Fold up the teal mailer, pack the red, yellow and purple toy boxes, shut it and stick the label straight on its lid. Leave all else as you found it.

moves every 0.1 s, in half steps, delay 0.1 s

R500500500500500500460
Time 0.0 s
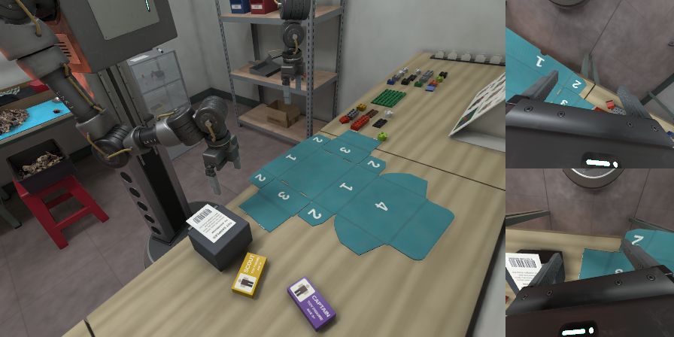C539 R467631401500600500542500591110e392596407 L526611491500600500542500591110e517518545

R508488497498500495460
R519472491495500487460
R533452483490500478460
R543436479486500470460
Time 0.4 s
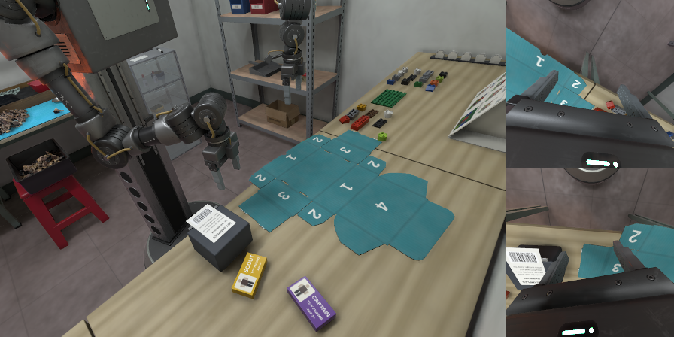C539 R470627400506600498542500591076e393595406 L526611491500600500542500591110e517518545

R543436479486500470460
R536448482488500476460
R522468490494500484460
R510486496
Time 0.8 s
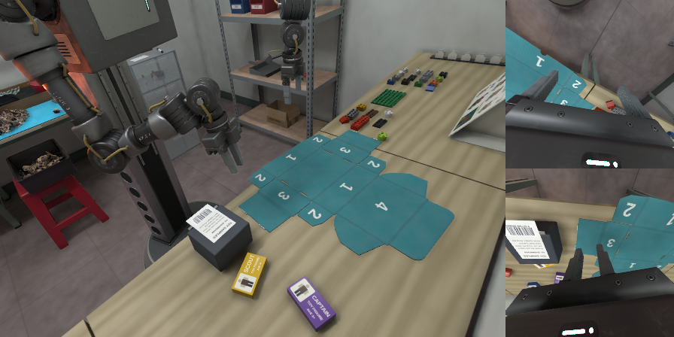C539 R478616396523597489542500591018e394595400 L526611491500600500542500591110e517518545

R503496499499500497500
hold
hold
B501500500
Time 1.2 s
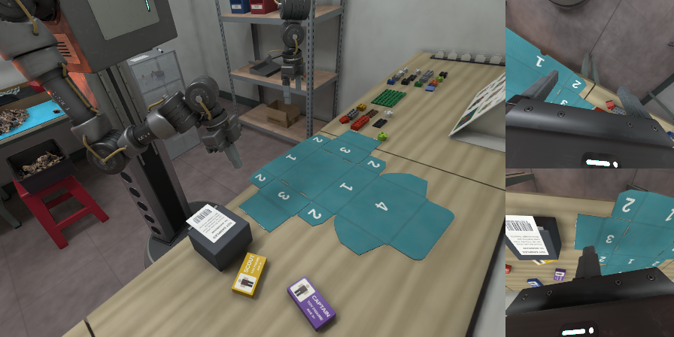C539 R478615396525596488542500591000e394595399 L526611491500600500542500591110e517518545

B508500499
B521500497
B535500495
B546500494
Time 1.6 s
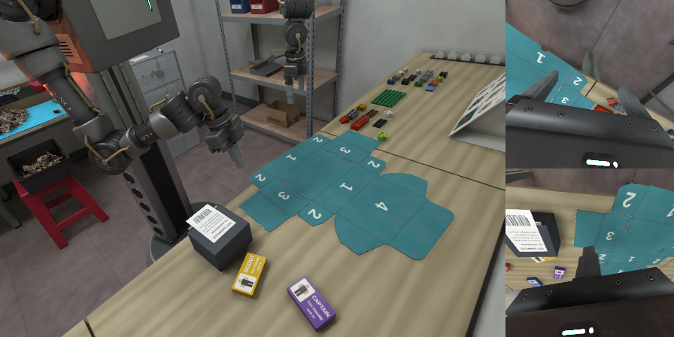C539 R482614393526596488543500590000e397595397 L530610488501600500543500590110e520518543

B555500493
B560499492
B560499491
B559500493
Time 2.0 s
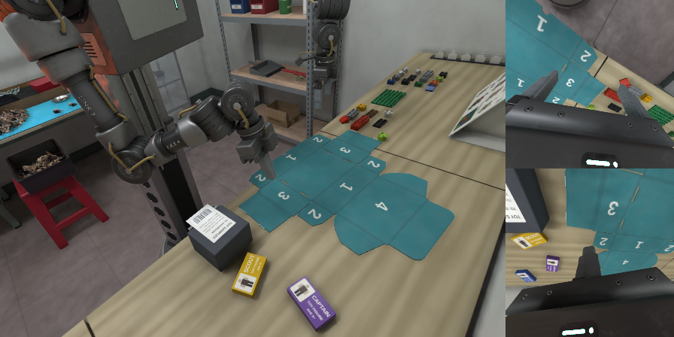C539 R503615380525596488545500589000e416595387 L554611473500600500545500589110e542518530

B554500495
B545500494
B533500495
R495496502 B520500497
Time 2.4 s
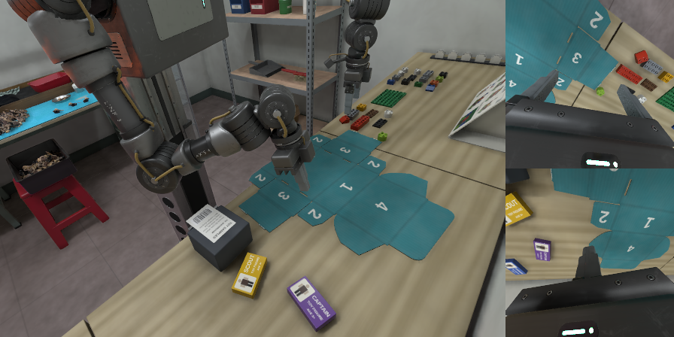C539 R522616368524596488546500589000e436595376 L574612461499600500546500589110e565518517

hold
hold
hold
hold
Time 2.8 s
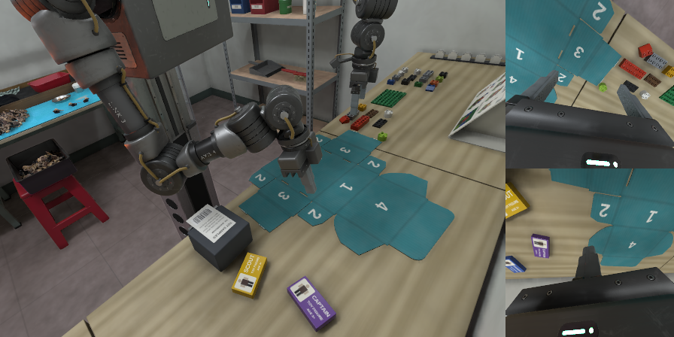C539 R524615366525596487547500588000e440595374 L576611459500600500547500588110e570518513

hold
hold
hold
hold
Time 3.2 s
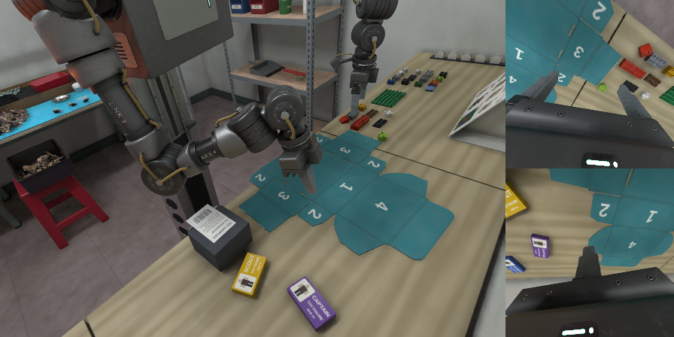C539 R524615366525596487547500588000e440595374 L576611459500600500547500588110e569518514

hold
hold
hold
hold
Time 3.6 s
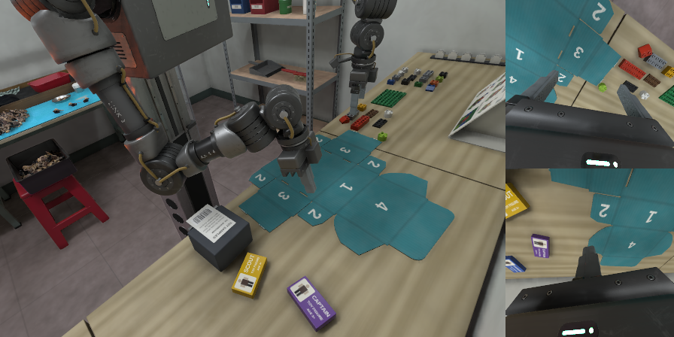C539 R524615366525596487547500589000e440595374 L576611459500600500547500588110e569518514

R506496502499496497500
R519490506494488493500
R539480510488478488500
R558472516481468483500
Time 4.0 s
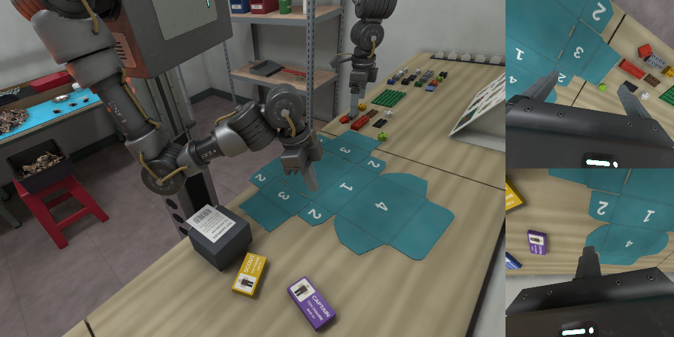C539 R526614367528595486542501591000e440594374 L576611459500600500547500588110e569518514

R573464528475456477500
R584456542470446472500
R588452559465434470500
R588450576461424469500
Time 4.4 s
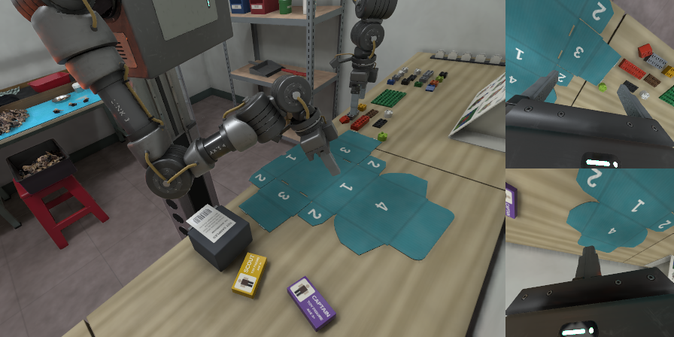C539 R541606373548586482513514598000e445592367 L576611459500600500547500588110e569518514

R578458593457414467500
R562470611456406471500
R539490620452400474500
R512512622452396480500e540450435
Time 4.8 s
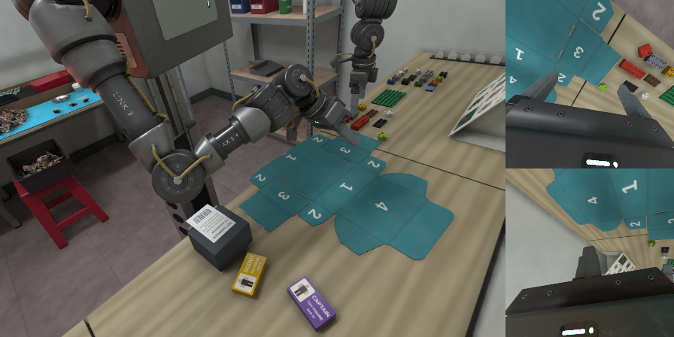C539 R556599393572569495464544582000e454585355 L576611459500600500547500588110e569518514

R479538613453392487500e539442432
R452558599455390494500e543434433
R432566580459392500500e556418434
R424562553464404509500e567406443
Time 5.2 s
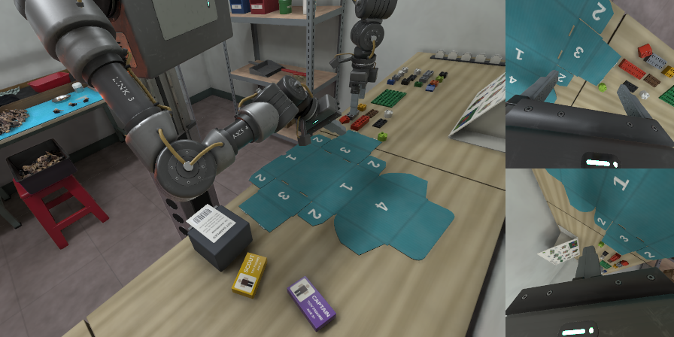C539 R551607414570566526429567522000e463573342 L576611459500600500547500588110e569517514

R424550522467418517500e572396457
R427540493468432524500e574392468
R428532464469446528500e569388475
R432528435465458531500e562390482
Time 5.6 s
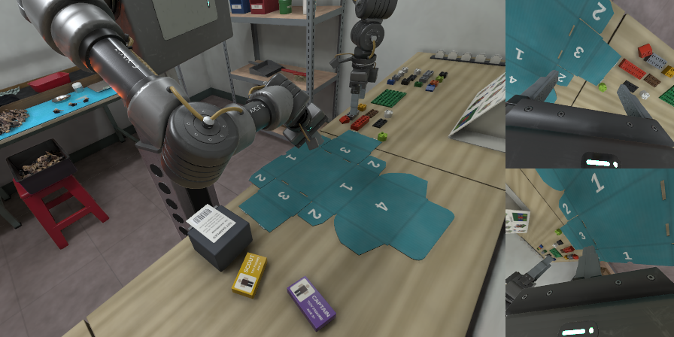C539 R536616417544580541425557467000e476554333 L576611459500600500547500588110e569517514

R436522408463466532500e553390487
R443514392463474532500e543396490
R450504386464484530500e535402493
R457494385464490528500e530410500
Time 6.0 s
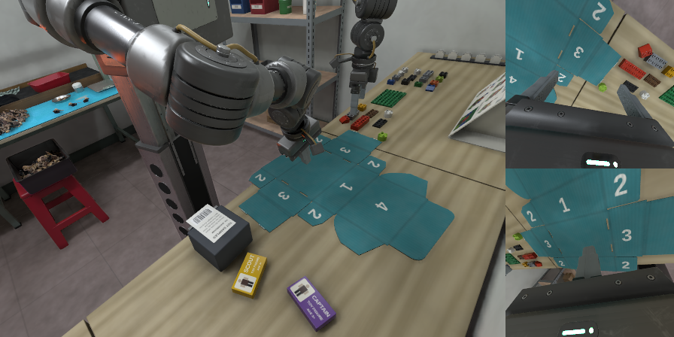C539 R525620399518595526426530441000e486534329 L576611459500600500547500588110e569518514

R465488392466494525500e524424504
R471484403470496520500e516440502
R476484423476500516500e512452503
R483484443484502513500e509462504
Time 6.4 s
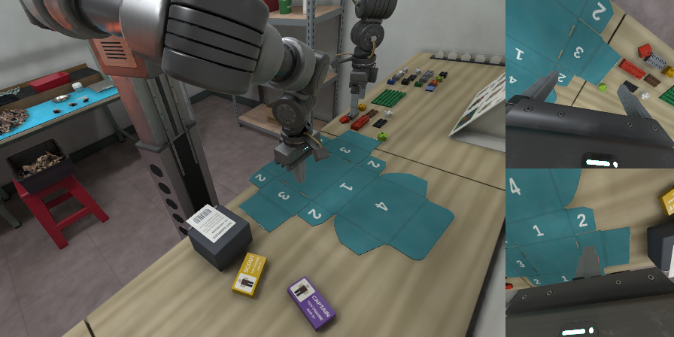C539 R518618379503600505425506434000e491519329 L576611459500600500547500588110e569518514

R490490466491500507500
hold
R499498497497500501500
hold
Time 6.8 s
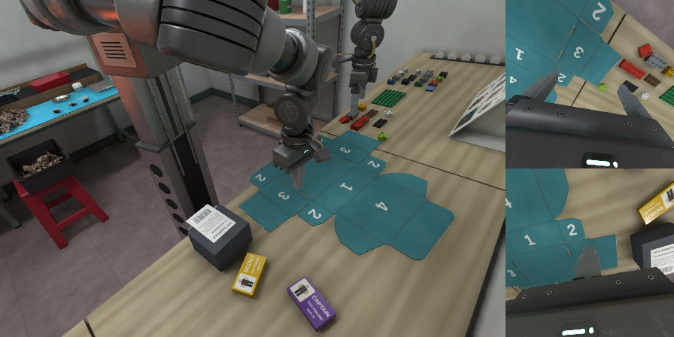C539 R516616372499600499425499434000e491514329 L576611459500600500547500588110e569518514

R500500500
hold
L501502498500506500460
R500504500 L503504497500518500460
R500508500 L505510493500538500460
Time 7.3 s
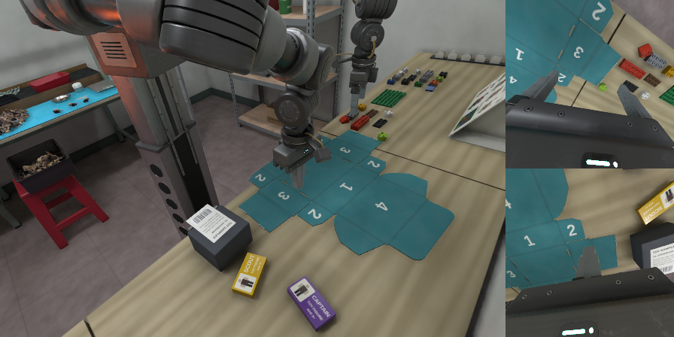C539 R516616372499600499425498434000e492513329 L576611459500600500548500588110e569518514

R500512500 L509516489500558500460
R500514500 L512520486500572500460
R498516499 L514522486500578500460
R498518499 L515520485500580500460e503496473
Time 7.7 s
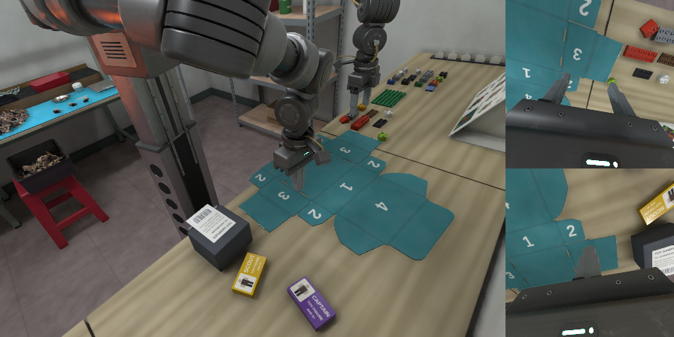C539 R516618372499600499425498434000e492515330 L578614457500600500575500566063e570518511

R500520500 L514520486500580500460e503494471
R499522502 L515520485500582500466e502496468
R499522502 L512522486500580500500e501500472
R500524500 L513522484498580499500e501498472
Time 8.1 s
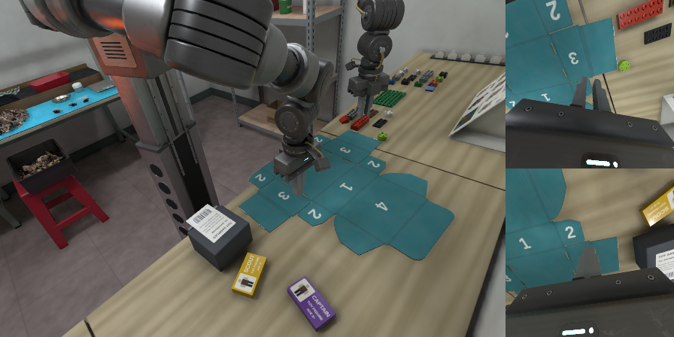C539 R516622372498600499425498434000e492518330 L581618454499600500599500516005e570518505

R500528500 L512524486498582499500
R500526500 L514522486501580498500
R500526500 L514522486501580498500
R498528499 L514522486500582500500
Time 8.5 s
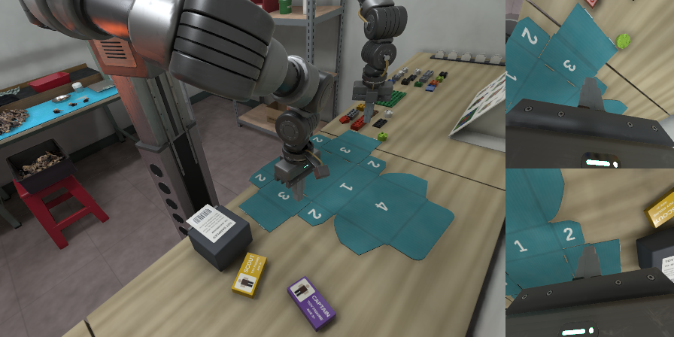C539 R516627373498600499425498434000e492522331 L583623451500600500592500461000e570518499

R498528499 L513524484500582500500
R500526500 L513526484500582500500e496502462
R500524500 L515526485500580500500e495510465
R500524500 L515526485500582500500e493514469
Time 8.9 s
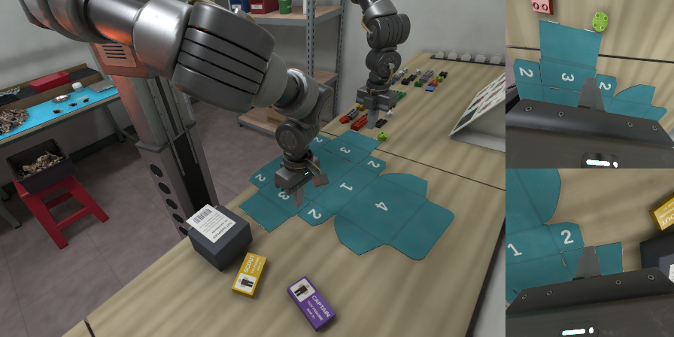C539 R516633372498600499425498434000e491526332 L586628448500600501558501418000e570519492

R500524500 L515528485501582498500e492526473
R499522502 L514528486501582498500e491524475
R500518500 L514528486500580500500e491526470
R500516500 L514528486500580500500e490522468
